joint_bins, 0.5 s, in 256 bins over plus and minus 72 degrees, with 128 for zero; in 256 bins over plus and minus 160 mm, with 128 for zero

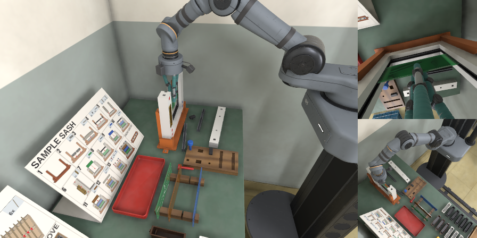R joints 15 3 53 76 -16 61 -61, 642 -179 937, 0 0 -100, 44 -90 0, 9. Torso joints 825. Base. Camera 478 600 1468, 14 -76 -64, -99 -15 -3

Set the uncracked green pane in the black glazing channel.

128 128 134 128 130 121 130 0 128 128 128 128
